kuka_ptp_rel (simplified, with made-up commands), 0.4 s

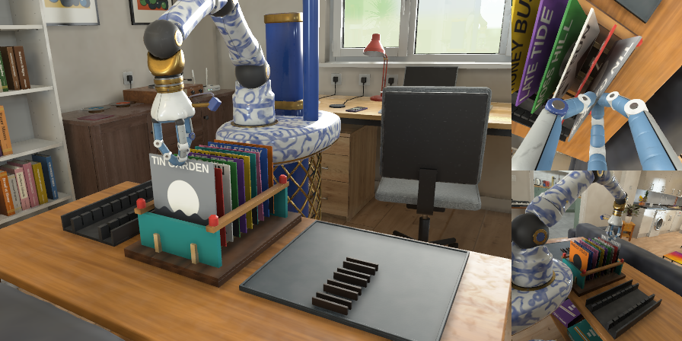R joints -15 45 0 68 1 70 15, 601 149 245, -6 0 -100, 100 0 -6, 0, tips 0 -9 147, 6 5 146, -6 5 146. Torso joints 540. Base. Camera 1295 792 502, -80 -52 -30, -53 85 -4

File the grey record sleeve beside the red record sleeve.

PTP_REL {A1 0.11, A2 1.40, A3 0.48, A4 0.75, A5 -0.51, A6 -2.12, A7 -2.10}
GRIP(0.0)
SET_thumb({thumb_x 0.0, thumb_y -5.8, thumb_z 2.5})
SET_index({index_x 5.7, index_y 4.5, index_z 4.2})
SET_middle({middle_x -6.6, middle_y 4.2, middle_z 4.6})
